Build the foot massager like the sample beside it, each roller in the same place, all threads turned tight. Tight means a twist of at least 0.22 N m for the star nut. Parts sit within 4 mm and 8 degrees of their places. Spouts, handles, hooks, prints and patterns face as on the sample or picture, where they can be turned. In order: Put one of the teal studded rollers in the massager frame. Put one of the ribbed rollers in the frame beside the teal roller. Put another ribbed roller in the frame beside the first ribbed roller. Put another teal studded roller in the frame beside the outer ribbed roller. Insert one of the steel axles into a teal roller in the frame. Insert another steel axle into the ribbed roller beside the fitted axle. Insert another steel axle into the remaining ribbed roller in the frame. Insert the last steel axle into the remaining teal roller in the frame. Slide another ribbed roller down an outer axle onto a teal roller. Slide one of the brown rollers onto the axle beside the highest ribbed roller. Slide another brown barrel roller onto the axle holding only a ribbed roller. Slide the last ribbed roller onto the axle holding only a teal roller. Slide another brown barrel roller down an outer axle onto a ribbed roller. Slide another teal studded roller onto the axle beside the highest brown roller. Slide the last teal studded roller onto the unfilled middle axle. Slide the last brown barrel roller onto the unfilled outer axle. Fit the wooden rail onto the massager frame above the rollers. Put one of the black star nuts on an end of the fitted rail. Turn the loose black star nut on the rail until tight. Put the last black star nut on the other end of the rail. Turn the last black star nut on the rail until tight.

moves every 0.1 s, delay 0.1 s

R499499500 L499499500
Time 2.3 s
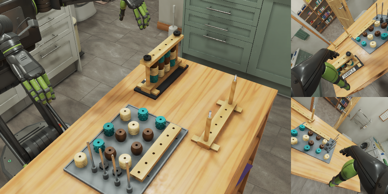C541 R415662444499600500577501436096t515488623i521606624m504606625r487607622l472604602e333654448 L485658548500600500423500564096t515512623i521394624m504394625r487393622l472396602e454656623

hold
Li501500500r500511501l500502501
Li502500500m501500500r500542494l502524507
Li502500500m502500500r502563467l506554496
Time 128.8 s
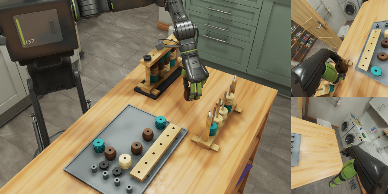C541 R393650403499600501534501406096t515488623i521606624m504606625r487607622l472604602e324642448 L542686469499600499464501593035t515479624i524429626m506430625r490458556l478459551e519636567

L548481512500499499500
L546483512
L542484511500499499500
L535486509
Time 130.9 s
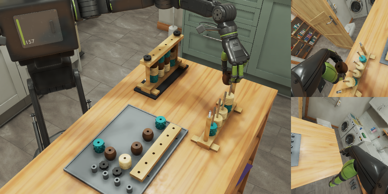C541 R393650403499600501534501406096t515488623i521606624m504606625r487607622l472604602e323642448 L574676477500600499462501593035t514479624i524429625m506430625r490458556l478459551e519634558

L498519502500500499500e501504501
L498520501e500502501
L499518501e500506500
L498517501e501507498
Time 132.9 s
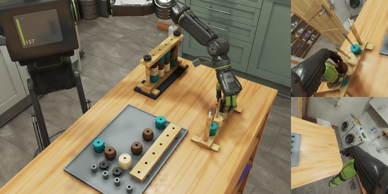C541 R393650403499600501534501406096t515488623i521606624m504606625r487607622l472604602e323642448 L574710477501600498462502592036t515480624i524429625m506430625r490457556l478459551e519645558

L498496500t500504500i500496500m500496500
L498494501500501499500t500510500i500488500m500488500r500501502l500501502
L498490501t500513500i500485500m500484500r500502506l500501504
L498481501t500509500i499489500r500502506l500501503
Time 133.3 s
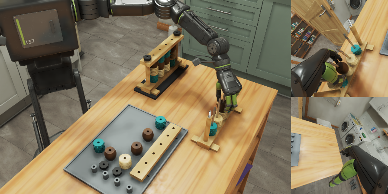C541 R393650403499600501534501406096t515488623i521606624m504606625r487607622l472604602e323642448 L574709477502600498462502593057t515490624i525417626m506419625r490459558l478459553e519644559

L499471500r500503504l501501505
L498462501r500501503e500486500
L496457501501501501500l501501504
L491460499501503500500r500500502l500500502
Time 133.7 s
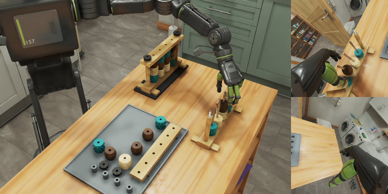C541 R393650403499600501534501406096t515488623i521606624m504606625r487607622l472604602e323642448 L574694477501600498463502593066t515494624i524413625m506413625r490461563l479461558e519639560

L484468496500507500500m501500501r500500502
L475479493500511500500
L468488491500515500500r500499501
L466496491500517500500r500499501
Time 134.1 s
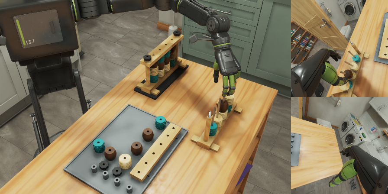C541 R393650403499600501534501406096t515488623i521606624m504606625r487607622l472604602e323642448 L567685475501600498474502597066t515494624i524413625m507412626r490461565l479461559e519637561

L467501491500518501500
L468505492500519501500e500499494
L469506491500519500500
L469508491500519500500
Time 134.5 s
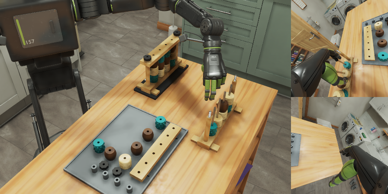C541 R393650403499600501535501406096t515488623i521606624m504606625r487607622l472604602e323642448 L552687470501600498505502600066t515494624i524413625m507412626r490460566l479461559e519637561

L469510492500519500500
L469510492500519500500
L470510492500518500500
L470511492500518501500
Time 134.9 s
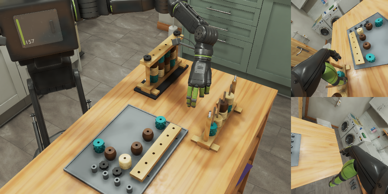C541 R393650403499600501534501406096t515488623i521606624m504606625r487607622l472604602e323642448 L541691466501600498529501596066t515494624i524413625m507412626r490460566l479461559e519639558

L470512492500518501500
L471512492500519500500
L471512492500519500500e497502480
L471512492500518500500
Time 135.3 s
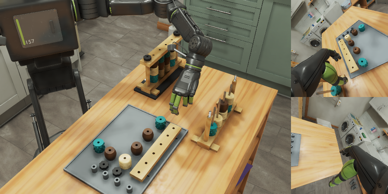C541 R393650403499600501534501406096t515488623i521606624m504606625r487607622l472604602e323642448 L529697462500600498554501584066t515494624i524413625m507412626r490460566l479461559e519641553

L471512492500518500500
L471513493500519500500
L472514493500518500500
L469516492500517500500
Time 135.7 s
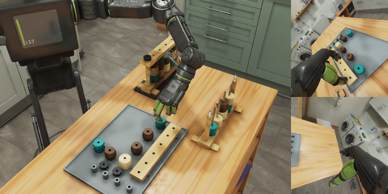C541 R393650403499600501534501406096t515488623i521606624m504606625r487607622l472604602e324642448 L516704458500600499577501564066t515494624i524413625m507412626r490460566l479461559e517643543

L466517491501516500500e492506474
L468516491501512500500e493506478
L474513493500507500500e495505485
L481510496e497504491
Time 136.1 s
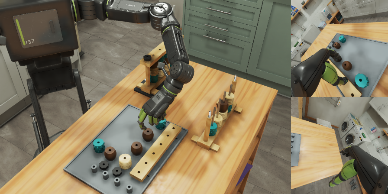C541 R393650402499600501535501406096t515488623i521606624m504606625r487607622l472604602e324642448 L504710454500600500587501549066t515494624i524413625m507412626r490460566l479461559e515645536

L488505498500501500500
L494500500
L498499501
hold
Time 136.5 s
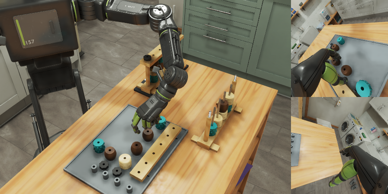C541 R393650403499600501534501406096t515488623i521606624m504606625r487607622l472604602e323642448 L500713453500600500588501548066t515494624i524413625m507412626r490460566l479461559e514646534

hold
L499501501t500495500i500505500m500505500
L499505501499500500500
L499511500t500495500m500505500
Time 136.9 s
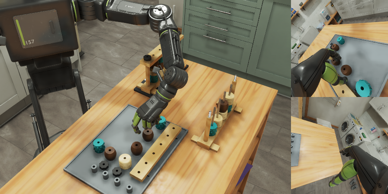C541 R393650402499600501534501406096t515488623i521606624m504606625r487607622l472604602e324642448 L500714453499600499588501548059t515490624i524416625m507416626r490460566l479461559e514647534

L500516500t500495500i500505500m500505500
L500519500i500505500m500506500
L500518501t500496500i500505500m500506500
L499513501t500496500i500505500m500506500
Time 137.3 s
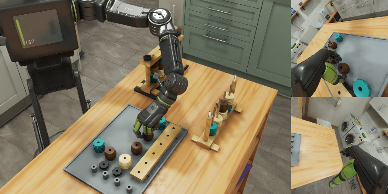C541 R393650402499600501534501406096t515488623i521606624m504606625r487607622l472604602e324642448 L501722453499600499588501548048t515486624i523422626m507423626r490460566l479461559e513651532

L498508501t500496500i500505500m500506500
Lt500496500i500505500m500506500
L499500501t500496500i500505500m500506500
Lt499496500i500505500m500506499
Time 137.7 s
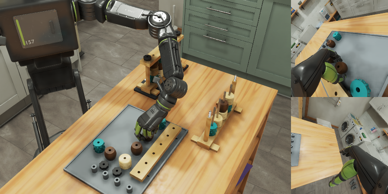C541 R393650403499600501535501406096t515488623i521606624m504606625r487607622l472604602e324642448 L500724453499600499588501548038t516482624i523428626m507429626r490460566l479461559e513652532

Lt499501500i500505500m500501499
L499498501500500499500t500499500i500501500m500502499
L499494501t501493499i500502499m500504499r500500499
L499489501t501487498i500503499m499506499r500500497l500500498
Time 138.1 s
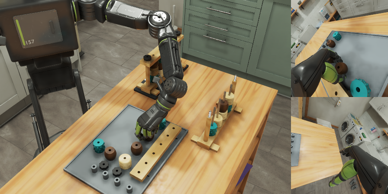C541 R393650402499600501534501406096t515488623i521606624m504606625r487607622l472604602e324642448 L500724453500600499588500548038t515483625i524431626m507431625r490460566l479461559e513652532

L502480501500499500500t501484497i499506499m499507498e501491501
L507473502500497500500i499506499r500500497l501500497e502485505
L516469504500492500500i499507498m500509497r500500497
L524469506500487500500r500500497l501499498
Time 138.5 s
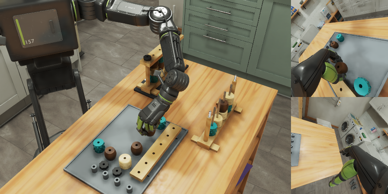C541 R393650403499600501535501406096t515488623i521606624m504606625r487607622l472604602e323642448 L503715453500600499586500551035t515480624i524431626m506431626r490460563l479461557e514648534

L526473506500484500500r500500497l500500498
L525477506500482500500
L524481506500481500500i499506499r500499497l500500498
L524482505500481500500
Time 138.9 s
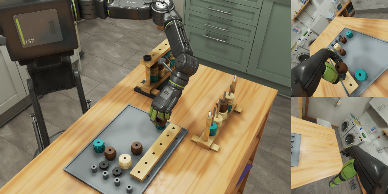C541 R393650403499600501534501406096t515488623i521606624m504606625r487607622l472604602e323642448 L514705456500600499571501570035t515481624i524431625m506431626r490460559l479460554e517644541

L524482505500481500500l500499498
L524482505499481499500r499499498l500499498e502489514
L524483506499481499500
L524483506500481500500
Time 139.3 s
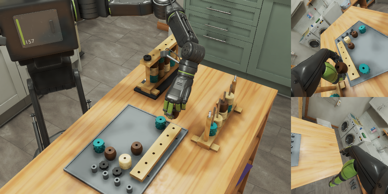C541 R393650402499600501534501406096t515488623i521606624m504606625r487607622l472604602e323642448 L525698458501600498549501587035t516481624i524431625m506431626r490459557l478459552e518640549

L525483506500481500500r500498499l500499499
L525483505500481499500
L525484505500481499500
L525484506500481500500
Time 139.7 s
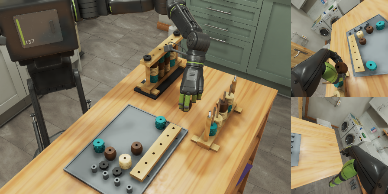C541 R393650403499600501534501406096t515488623i521606624m504606625r487607622l472604602e323642448 L536692460501600499522501598035t516481624i524431625m506431626r490457556l478458551e519638554

L525484506500481500500
L525484505500481500500
L525485505500481499500
L525485506500481499500e499492499
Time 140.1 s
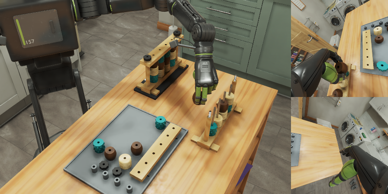C541 R393650403499600501534501406096t515488623i521606624m504606625r487607622l472604602e323642448 L548686462501600499494501600035t516481624i524431625m506431626r490457555l478458551e519636557

L527483507500481499500e498490498
L530481507500482500500e498492493
L528483506500487500500e498495490
L525485505500492499500e498495488
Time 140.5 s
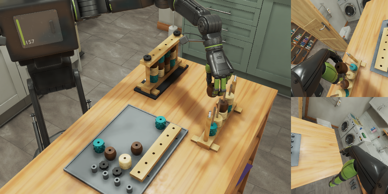C541 R393650403499600501534501406096t515488623i521606624m504606625r487607622l472604602e323642448 L562678465501600499466501594035t516481624i524431625m506431626r490457555l478458551e518632555

L518489504500496499500
L510492503
L503495502
L500497502
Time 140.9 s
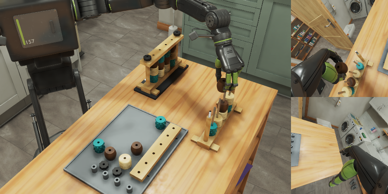C541 R393650402499600501534501406096t515488623i521606624m504606625r487607622l472604602e323642448 L568676467501600499462501593035t516481624i524431625m506431626r490457555l478458551e518631553

hold
L498499501
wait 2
L498502501
L498506502
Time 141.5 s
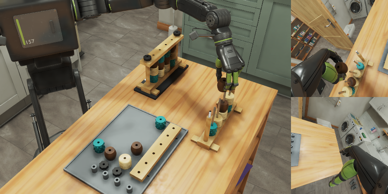C541 R393650403499600501534501406096t515488623i521606624m504606625r487607622l472604602e323642448 L568676467501600499463501593035t516481624i524431625m506431626r490457555l478458551e518631553

L497513503
L496519503500500499500
L497521502
L498519502
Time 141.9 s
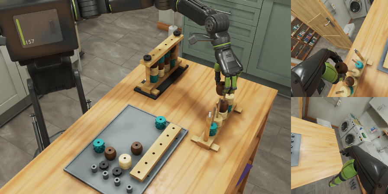C541 R393650403499600501534501406096t515488623i521606624m504606625r487607622l472604602e323642448 L567681467502600499463501593035t516481624i524431625m506431626r490457555l478458551e518633554

L498518501t499486498
L498518500
L498522500
L499527500e500507493
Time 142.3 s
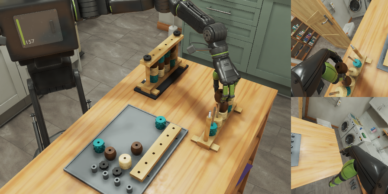C541 R393650403499600501535501406096t515488623i521606624m504606625r487607622l472604602e323642448 L567692467502600499463501593035t514481625i524432625m506431626r490457555l478458551e519637554

L499530499e499507492
L499530499
L499526500
L498520500t502485497m500508498
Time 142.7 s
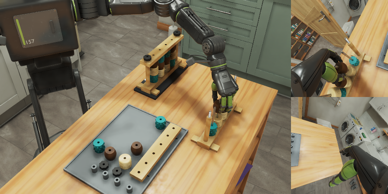C541 R393650403499600501534501406096t515488623i521606624m504606625r487607622l472604602e323642448 L567705467502600499463501593035t514481625i524432625m506431626r490457555l478458551e519641552

L498512500
L498507501
L498502501
hold
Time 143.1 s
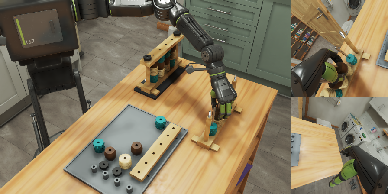C541 R393650403499600501534501406096t515488623i521606624m504606625r487607622l472604602e323642448 L567711466502600499463502593035t515481624i524431625m506431626r490457555l478458551e519643551

hold
L499499501500499500500t500489498i499505499m500506498
Lt500496500i500502500m500502500
L499498501t500501500i500499500m500499500
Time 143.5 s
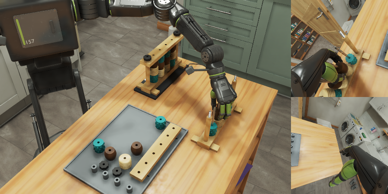C541 R393650403499600501534501406096t515488623i521606624m504606625r487607622l472604602e323642448 L567710466502600499462502592036t515482625i524431626m506431626r490457555l478458551e519643551

L498497501t500503500i500497500m500497500
L498494501t500505500i500495500m500495500
L499489501t500516500i500482500m500481499r500502504l500502504
L499480501t500511500i500484500m500484499l500501503
L498471500t500506500r500502507l501502506
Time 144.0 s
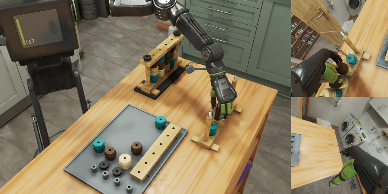C541 R393650403499600501534501406096t515488623i521606624m504606625r487607622l472604602e323642448 L568708467502600499462501592059t515492625i524419626m506418626r490458558l478459553e519642552

L497461499i500497500m500498500r500500504l501500503
L495454498500499500500t500499500r500500502l500500503e498482501
L490454493500495500500r500500502l500500502e497479497
L483460486500491500500e496483494
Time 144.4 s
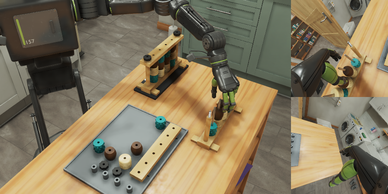C541 R393650403499600501534501406096t515488623i521606624m504606625r487607622l472604602e323642448 L567691466502600499460502592067t515494625i524412626m506412626r490459562l478460557e518634553

L475471479500487500500r500500502e496487489
L470481475500484500500r500500502l501500501
L466491474500482500500e494490480
L465499476500481500500r500501501e493493478
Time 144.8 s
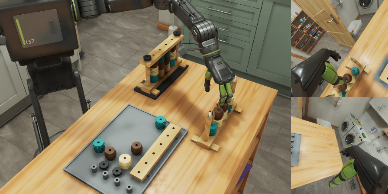C541 R393650403499600501534501406096t515488623i521606624m504606625r487607622l472604602e323642448 L558681457502600499446502584067t515494625i524412626m506412626r490459565l478460558e517630550

L464503477500481501500l500501501
L464506478500481501500
L464509480500481500500
L464511481499481500500
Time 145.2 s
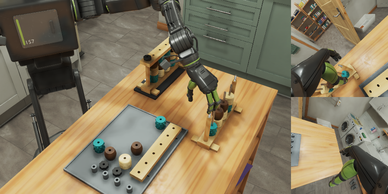C541 R393650403499600501534501406096t515488623i521606624m504606625r487607622l472604602e323642448 L544683447501600500425501566067t515494625i524412626m506412626r490460566l479461560e514627540

L464512481499481501500
L464513482500481501500e479498462
L464514484500481500500e476498461
L463514485500481500500
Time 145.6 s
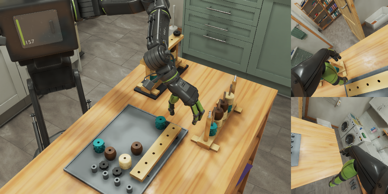C541 R393650403499600501534501406096t515488623i521606624m504606625r487607622l472604602e324642448 L529688438501600500409501542067t515494625i524412626m506412626r490460566l479461560e507626526

L464515486500481501500
L464516487500481501500
L464517488500481500500
L463517489500481500500
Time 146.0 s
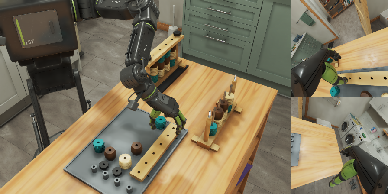C541 R392650402499600501534501406096t515488623i521606624m504606625r487607622l472604602e323642448 L512696431500600501401500512067t515494625i524412626m506412626r490460566l479461560e494629507

L463517489500481500500e464516469
L462518490500482500500
L460519491500484500500
L460520492500487501500e465530478
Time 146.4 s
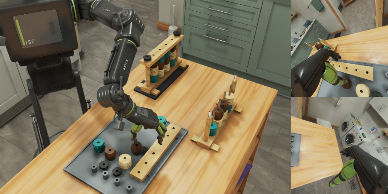C541 R392650402499600501535501406096t515488623i521606624m504606625r487607622l472604602e323642448 L498703426500600500401500488067t515494625i524412626m506412626r490460566l479461560e483634497

L465517494499491500500
L473514497500495500500
L481509499
L489506501
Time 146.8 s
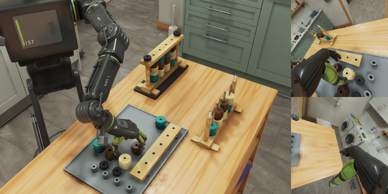C541 R392650402499600501534501406096t515488623i521606624m504606625r487607622l472604602e323642448 L482712422499600501404500473067t515494625i524412626m506412626r490460566l479461560e469645489

L495501502499500500500
L499499502
hold
hold
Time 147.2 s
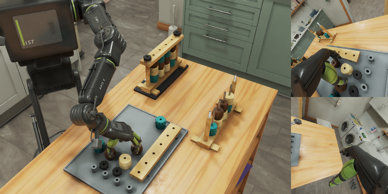C541 R392650402499600501534501406096t515488623i521606624m504606625r487607622l472604602e323642448 L480713422499600500404500473067t515494625i524412626m506412626r490460566l479461560e469645489

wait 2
L502499502
L503499503
hold
L501499502
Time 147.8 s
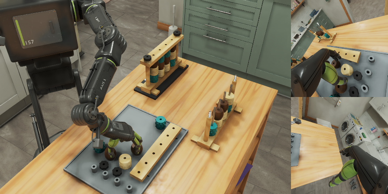C541 R392650402499600501534501406096t515488623i521606624m504606625r487607622l472604602e323642448 L480713423499600500404499473067t515494625i524412626m506412626r490460566l479461560e470645489

hold
hold
L500502502t500497500i500503500m500505500
L499506502
L499511501t500497500i500503500m500505500
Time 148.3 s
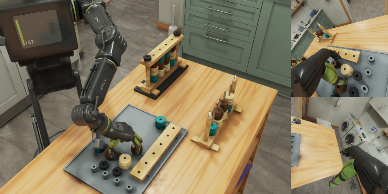C541 R392650402499600501534501406096t515488623i521606624m504606625r487607622l472604602e323642448 L480714422499600500404499473063t515493625i524414626m506415626r490460566l479461560e469645489

L500516501t500497500i500503500m500505500
L500519501t500497500i500503500m500506500
L500518502t500497500i500504500m500506500
L500513502t500497500i500504500m500506500
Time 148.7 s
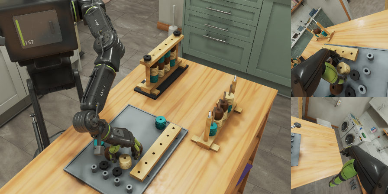C541 R392650402499600501534501406096t515488623i521606624m504606625r487607622l472604602e323642448 L480721422499600500404499473055t515489625i524417626m506422626r490460566l479461560e468650489

L500508502t500496500i500504500m500506500
Lt500496500i500505500m500506500
Lt500496500i500505500m500506500
L501499502t500495500i500506500m500506500
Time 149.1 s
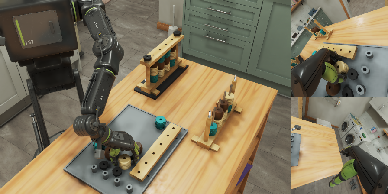C541 R392650402499600501534501406096t515488623i521606624m504606625r487607622l472604602e323642448 L480724422499600500404499473044t515485625i524423626m506429626r490460566l479461560e466653488

Lt500495500i500506500m500506500
Lt500503499i500494499m500488499
Lt500505499m500484498
L500499502500499500500i500492500m500484498
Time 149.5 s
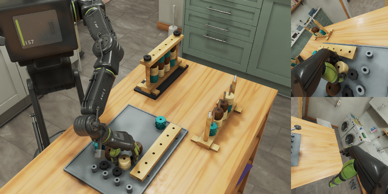C541 R392650402499600501534501406096t515488623i521606624m504606625r487607622l472604602e323642448 L480725422499600500404499473044t515484624i524424625m506426626r490460566l479461560e466653488

Lt500502500m500495500
L500499502500501500500m500501500
Lm500503501
hold
